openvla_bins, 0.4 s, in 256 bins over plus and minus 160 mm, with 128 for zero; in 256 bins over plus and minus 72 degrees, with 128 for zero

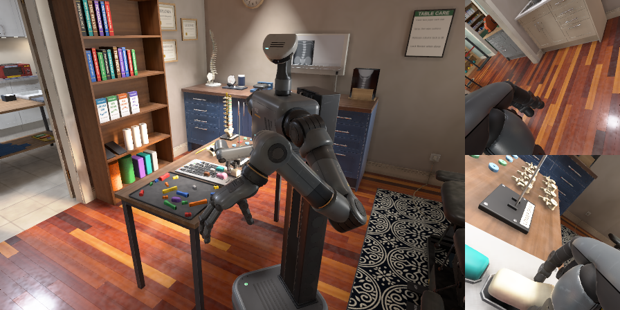R 3 93 1768, 3 90 43, 71 -32 63, 17, tips 17 23 124, 25 68 125, 6 45 63, -14 42 56. L -12 172 700, 1 92 39, 95 -13 29, 96, tips 17 13 122, 29 -106 123, 6 -107 125, -18 -107 121. Base. Camera 833, -1 -92 -39

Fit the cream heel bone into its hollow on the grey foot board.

127 135 131 129 130 128 5 128 128 128 128 128 128 128 128 128 128 128 128 128 128 128 128 128 128 255 128 128 128 128 128 128 128 128 128 128 128 128 128 128 128
